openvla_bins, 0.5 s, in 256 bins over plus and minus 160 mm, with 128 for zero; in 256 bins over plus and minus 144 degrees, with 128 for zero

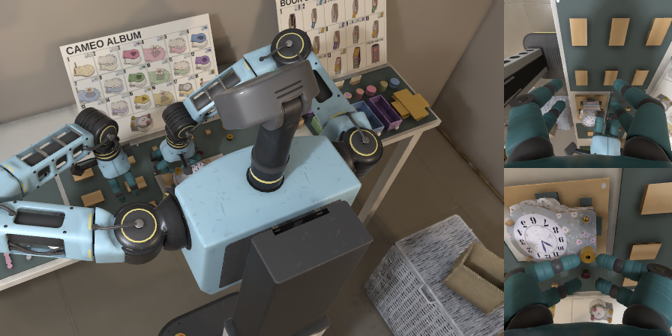R -208 -6 1407, -18 47 86, -90 27 -33, 17, tips 19 -17 109, 19 17 109, -19 16 109, -19 -16 109. L -313 32 1257, 4 52 85, -45 -75 48, 70, tips 19 43 131, 19 -43 131, -19 -43 131, -19 43 131. Base. Camera 1204, 12 -59 -80

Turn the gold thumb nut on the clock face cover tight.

130 128 129 127 132 133 0 128 132 127 128 123 127 128 124 127 128 133 127 128 128 128 128 128 128 159 128 128 128 128 128 128 128 128 128 128 128 128 128 128 128
